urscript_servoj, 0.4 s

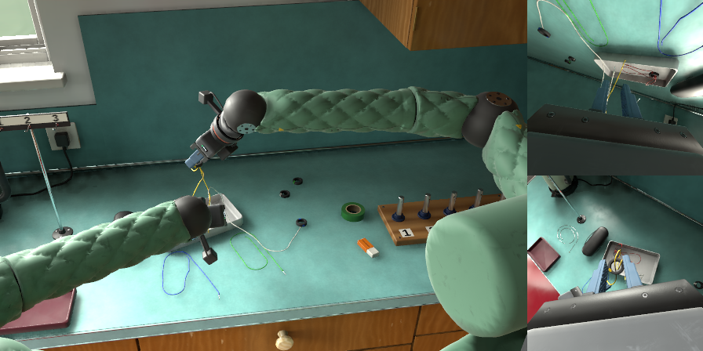R joints 100 14 -88 93 -108 60 43, 835 244 244, 49 46 -74, 68 -73 1, 28. L joints 108 62 -113 125 47 -46 73, 772 241 114, 73 -27 -63, 24 96 -14, 22. Torso joints 630. Camera -200 372 889, 80 -22 -56, -28 -96 -2
servoj([1.7532, 0.2465, -1.5426, 1.6276, -1.8788, 1.0527, 0.7489]) # right
rq_move(191) # right
servoj([1.8774, 1.0907, -1.9685, 2.1903, 0.8276, -0.8054, 1.2744]) # left
rq_move(203) # left
set_torso([0.630])

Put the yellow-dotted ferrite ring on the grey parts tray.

servoj([1.7551, 0.2463, -1.5416, 1.6286, -1.8781, 1.0539, 0.7497]) # right
rq_move(254) # right
servoj([1.8227, 1.0232, -1.9767, 2.1214, 0.7538, -0.7745, 1.3282]) # left
rq_move(221) # left
set_torso([0.629])
